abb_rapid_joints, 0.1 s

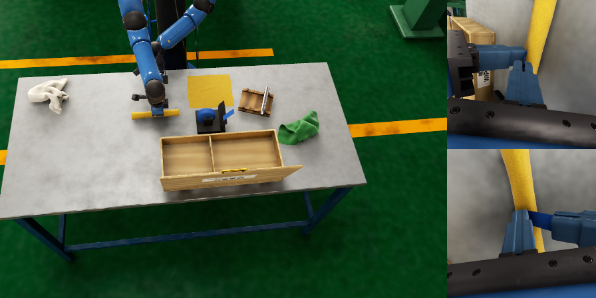R joints -9 31 56 2 -96 -77, 573 -133 893, -16 1 -99, -98 8 16, 0. L joints -50 12 74 -45 -54 152, 528 -127 917, 79 -6 -61, -60 5 -80, 1. Torso joints 792. Base. Camera 1533 -129 2312, -46 15 -88, 18 98 8
T_ROB_R: MoveAbsJ [-8.6,31.1,56.4,2.1,-96.3,-76.9], vmax, fine, tool0;
T_ROB_R: g_MoveTo 0.0;
T_ROB_L: MoveAbsJ [-50.4,12.0,74.4,-45.0,-53.7,152.2], vmax, fine, tool0;
T_ROB_L: g_MoveTo 1.4;
Set_torso [791.8];
Set_base [0.0,0.0,0.0];

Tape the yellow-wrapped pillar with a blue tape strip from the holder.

T_ROB_R: MoveAbsJ [-8.6,31.0,56.1,2.0,-95.8,-77.0], vmax, fine, tool0;
T_ROB_L: g_MoveTo 18.4;
Set_base [0.0,-0.2,0.0];
